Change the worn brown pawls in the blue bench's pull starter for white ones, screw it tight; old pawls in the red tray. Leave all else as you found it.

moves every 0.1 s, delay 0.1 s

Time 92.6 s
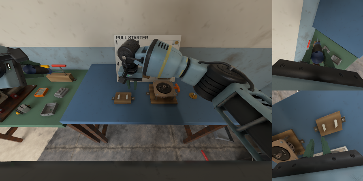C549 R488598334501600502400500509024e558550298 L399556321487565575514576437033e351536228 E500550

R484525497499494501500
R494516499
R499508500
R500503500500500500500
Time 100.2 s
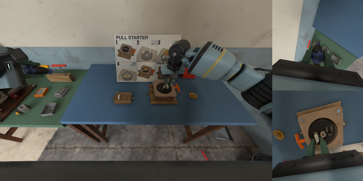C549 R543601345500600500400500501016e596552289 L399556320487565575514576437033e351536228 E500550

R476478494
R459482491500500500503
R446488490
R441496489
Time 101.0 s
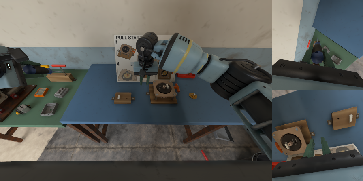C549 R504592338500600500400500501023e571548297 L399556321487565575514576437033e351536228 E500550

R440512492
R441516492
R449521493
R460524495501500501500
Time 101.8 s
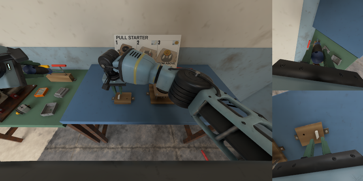C549 R469607333500600500400500501023e535552294 L399556321487565575514576437033e351536228 E500550

hold
hold
R500501500
R500502500
R500504500
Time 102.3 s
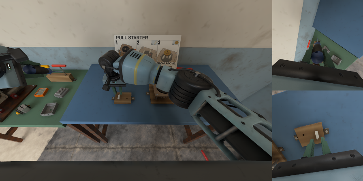C549 R469607333500600500400500501023e536553295 L399556321487565575514576437033e351536228 E500550

R499506500
R499507500
R500508500
R500508500
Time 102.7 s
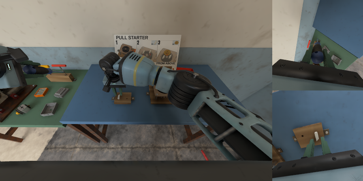C549 R469610334500600500400500501023e535554294 L399556321487565575514576437033e351536228 E500550

R500508500
R500505500
R500503500
hold
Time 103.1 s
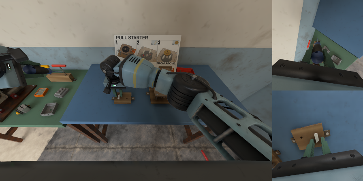C549 R469613334500600500400500501023e535556294 L399556321487565575514576437033e351536228 E500550

R500500499500500500477
hold
hold
hold
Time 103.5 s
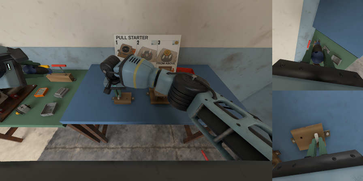C549 R469613333500600500400500501009e535556294 L399556321487565575514576437033e351536228 E500550

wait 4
R500498500
R500496500
R502490500
R505484501500503500500
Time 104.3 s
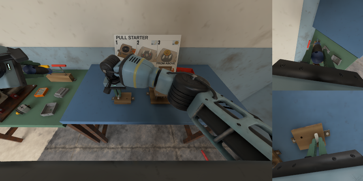C549 R469612333500600500400500501009e535555294 L399556321487565575514576437033e351536228 E500550

R517477501500513500500
R529473501500524500500
R534476502500537500500
R534482501500547500500
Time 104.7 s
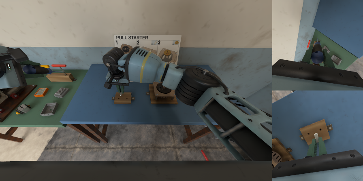C549 R476603334500600501402500520009e544551297 L399556321487565575514576437033e351536228 E500550

R531486501500552500500e530503502
R529488501500551500500
R529490500500551500500
R530490501500552500500
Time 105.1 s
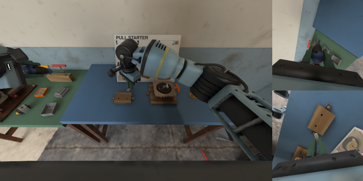C549 R490596334500600500440500580009e556552298 L399556321487565575514576437033e351536228 E500550

R530491501500552500500e528495499
R530492501500552500500e529492498
R531493501500552500500e528494497
R531493501500552500500
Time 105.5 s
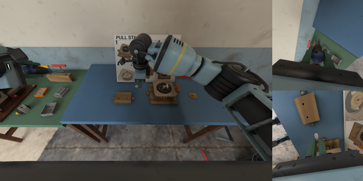C549 R503592334500600500513500599009e569550298 L399556321487565575514576437033e351536228 E500550

R531495501501552500500e528492495
R531496501501552500500e528490494
R533498501500552500500
R535502501500550500500
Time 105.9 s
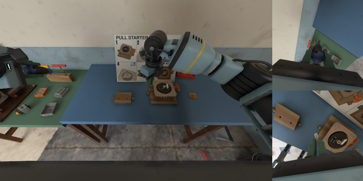C549 R516590335500600500579500562009e581547295 L399556321487565575514576437033e351536228 E500550

R535510501500541500500
R532517501500530500500
R520518501500517500500
R508514500500507500500
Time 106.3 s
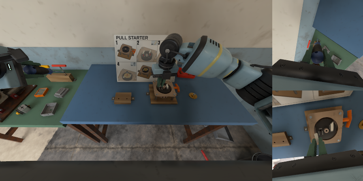C549 R531593335500600500600500505009e592550291 L399556321487565575514576437033e351536228 E500550

R502507500
hold
hold
R500501500
R499502500
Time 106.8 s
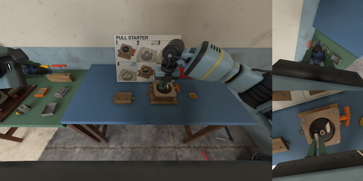C549 R533597336500600500600500499009e594552290 L399556321487565575514576437033e351536228 E500550

R499503500
R500504500
R500504500
hold
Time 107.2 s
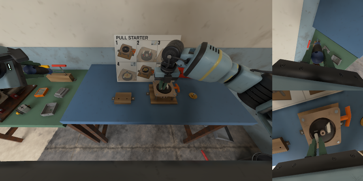C549 R533598336500600500600500499009e594553290 L399556321487565575514576437033e351536228 E500550

R500501500
R500500500
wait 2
R500500500
R500501500
R500503500
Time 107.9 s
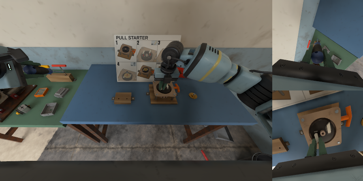C549 R533599336500600500600500499009e594553290 L399556321487565575514576437033e351536228 E500550

R500504500
R500505500
R500504500
R500503500
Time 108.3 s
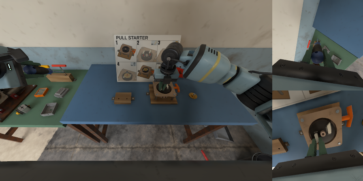C549 R533601336500600500600500499009e594554290 L399556321487565575514576437033e351536228 E500550

R500502500
hold
hold
R500501500500500500510
R500501500500500500507
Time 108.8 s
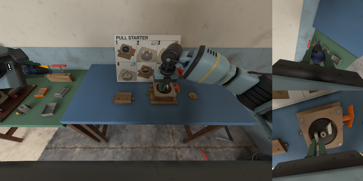C549 R533601336500600500600500499009e594554290 L399556321487565575514576437033e351536228 E500550

hold
hold
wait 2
R500498500
R501495500
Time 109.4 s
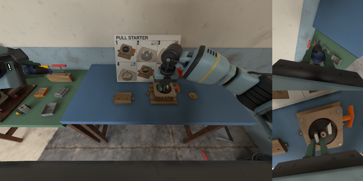C549 R533601336500600500600500499016e594554290 L399556321487565575514576437033e351536228 E500550

R503489500
R509484500501500500503
R524483500506500500500
R541486500511500500508
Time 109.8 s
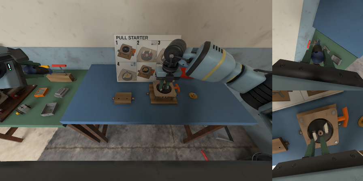C549 R536596336500600502600500499019e595552289 L399556321487565575514576437033e351536228 E500550

R554490501519499501500
R559494503526498502508
R561499503530497501500
R560502503530497501506e553501433
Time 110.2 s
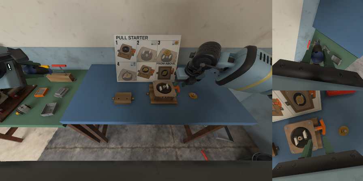C549 R559593337498594533600502501034e617551275 L399556321487565575514576437033e351537228 E500550

R559508502531498501500e546499428
R554513500529498501500
R541523498522498500500
R527530498515499500500
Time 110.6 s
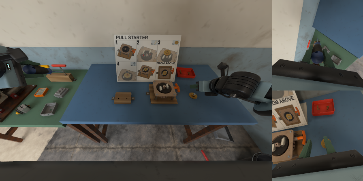C549 R583596337497572570600500505040e636551246 L399555321487565575514576437033e351536228 E500550

R513527499
R505519499503500500500
R501509500
hold
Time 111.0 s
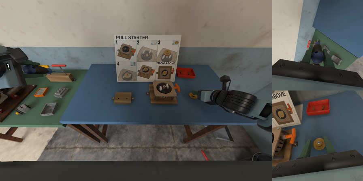C549 R589606336496564577600500505040e639553237 L399556321487565575514576437033e351536228 E500550

hold
R500504501
R500507503
R500511504
R499513504
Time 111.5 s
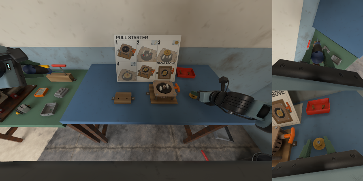C549 R589608337496564577600500505040e638554238 L399556321487565575514576437033e351536228 E500550

R499513504
R500511503
R500507502
R500504501
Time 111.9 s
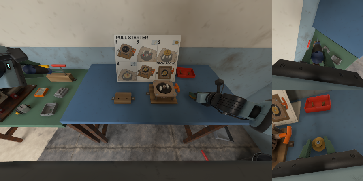C549 R588613339496564577600500505040e637557240 L399556321487565575514576437033e351536228 E500550

hold
hold
R500500500500500500494
hold
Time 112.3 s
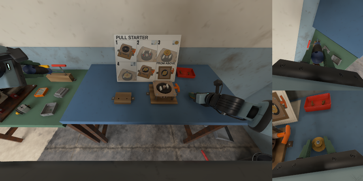C549 R588614339496564577600500505040e637557240 L399556321487565575514576437033e351536228 E500550

R500500500500500500494
hold
R500500500500500500494
hold
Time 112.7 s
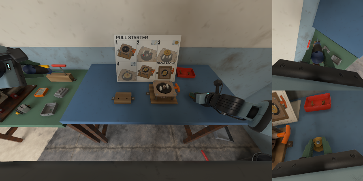C549 R588614339496564577600500505028e637557240 L399556321487565575514576437033e351536228 E500550

R500501500500500500494
hold
hold
hold
R500498500
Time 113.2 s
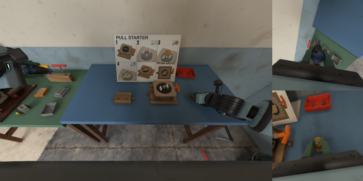C549 R588614339496564577600499505023e637557240 L399556321487565575514576437033e351536228 E500550

R500495500
R500487500
R499479501500499500500
R497464502499497500500
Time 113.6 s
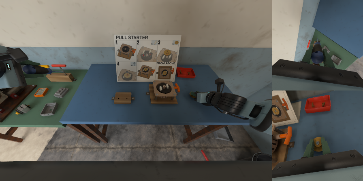C549 R588611339496564576600500505023e637556240 L399556321487565575514576437033e351536228 E500550

R493454504499495500500e503482499
R476454505499491500500
R457463505499488500500
R445474504499487500500
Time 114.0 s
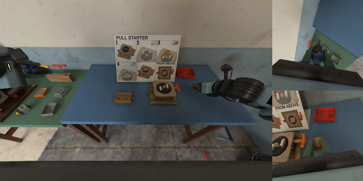C549 R581593341488565575599500516023e638551241 L399556321487565575514576437033e351536229 E500550

R439482503500486500500
R437490502501486501500e482504536
R437495502502486501500
R444502501501490500500
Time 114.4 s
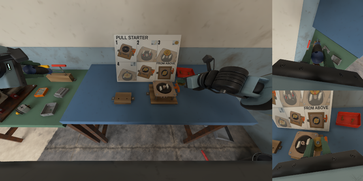C549 R555586342473565571594500535023e632552254 L399556320487565575514576437033e351536228 E500550

R454509501501494500500
R471513500501497501500
R486512500500498501500
R496507499
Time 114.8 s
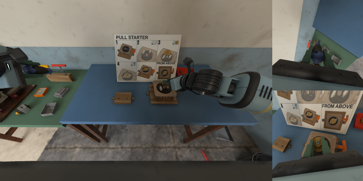C549 R538590342467564569590500543023e623557266 L399555320487565575514576437033e351536228 E500550

R499502500
hold
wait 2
R501502500
R501504500
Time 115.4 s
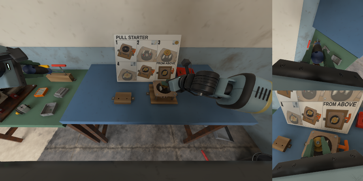C549 R537591342466564569590500544023e622558267 L399555320487565575514576437033e351536228 E500550

R501505500
R501504501
hold
hold
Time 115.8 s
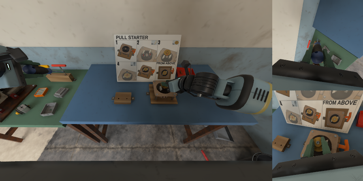C549 R538593342466564569590500544023e622559266 L399555320487565575514576437033e351536228 E500550

hold
R500501500
hold
R500502500
R500503500
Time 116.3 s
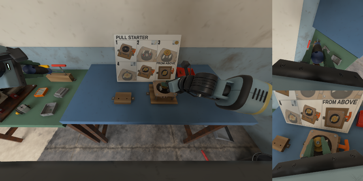C549 R538594342466564569590500544023e622559266 L399555320487565575514576437033e351536228 E500550

R500505500
R500505500
R500504499
R500504499
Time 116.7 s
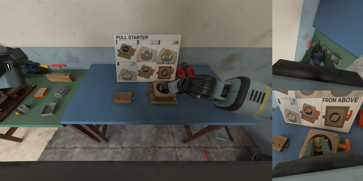C549 R538596342466564569590500544023e622560266 L399555320487565575514576437033e351536228 E500550

R500503500
hold
hold
R500501500500500500517
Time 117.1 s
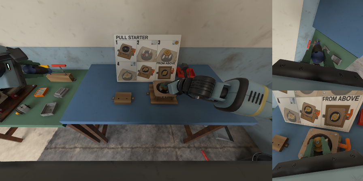C549 R538596342466564569590500544023e622561266 L399555320487565575514576437033e351536228 E500550

hold
hold
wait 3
R500498500
R500495500e500494501
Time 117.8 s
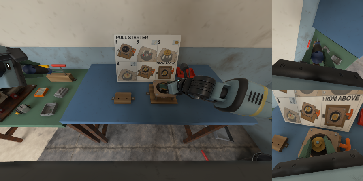C549 R538597342466564569590500544040e622561266 L399555320487565575514576437033e351536228 E500550

R500490500
R498485500 L501500500
R490478499500501500500 L506499502
R478471499501503500500 L513496504
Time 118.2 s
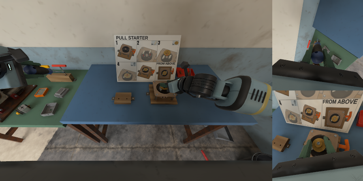C549 R537593343466564569590500544040e622559267 L399556321487565575514576437033e351536229 E500550

R465470498501504500500e475494529 L524494507497500500500
R458472498502505501500e466494534 L536491511494500499500
R459481498502505501500e465497531 L548488513489500498500
R464490498502504501500 L555487514485500497500
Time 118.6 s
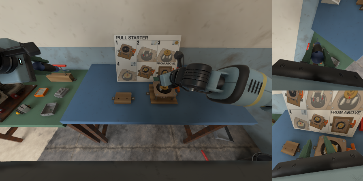C549 R524581342470563572592500539040e613556277 L409553324488568572514573433033e354531241 E500550

R478501498 L557487514481500497500e541467558
R489507499500501500500 L557487513479500497500e549468554
R497506500 L558487512479500497500e553472548
L558488512480500496500e556479543
